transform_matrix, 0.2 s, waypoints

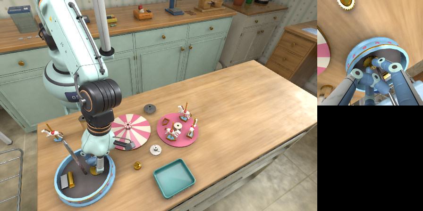R 555 8 40, 11 -26 -96, 39 -88 28, 20, tips 0 28 101, 12 6 147, -12 5 147. Base. Camera 842 59 548, -62 33 -71, 45 89 3
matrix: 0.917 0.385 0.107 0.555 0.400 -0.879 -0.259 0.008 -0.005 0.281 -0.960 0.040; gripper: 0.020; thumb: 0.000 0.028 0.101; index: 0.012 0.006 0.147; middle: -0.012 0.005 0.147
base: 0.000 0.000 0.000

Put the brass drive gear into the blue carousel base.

matrix: 0.917 0.385 0.107 0.555 0.399 -0.882 -0.251 0.008 -0.002 0.272 -0.962 0.040; gripper: 0.024; thumb: 0.000 0.027 0.101; index: 0.015 0.008 0.147; middle: -0.015 0.007 0.147
